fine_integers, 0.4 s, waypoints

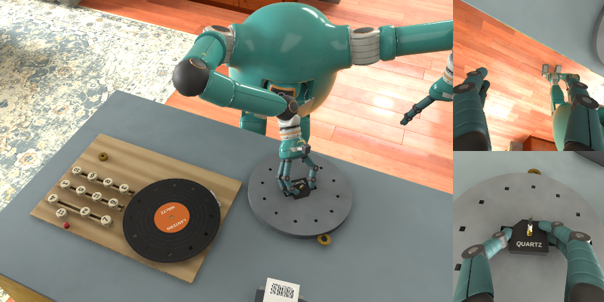R 493 22 35, 67 22 -71, 43 -89 13, 47, tips 0 -35 146, 12 24 146, -12 36 147. L 369 378 191, 0 0 -100, 0 -100 0, 126, tips 0 75 145, 12 -74 147, -12 -74 147. Base. Camera 1188 -177 986, -66 -2 -75, -2 100 0
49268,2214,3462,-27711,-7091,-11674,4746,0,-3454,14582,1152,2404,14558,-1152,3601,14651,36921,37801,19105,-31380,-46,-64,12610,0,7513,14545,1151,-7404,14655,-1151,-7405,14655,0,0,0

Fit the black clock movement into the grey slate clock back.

49205,2130,3025,-27730,-7056,-11558,5934,0,-4049,14577,1152,3432,14591,-1151,4142,14646,36970,37808,19103,-31378,-46,-63,12610,0,7513,14545,1152,-7404,14655,-1151,-7405,14655,-9,11,0
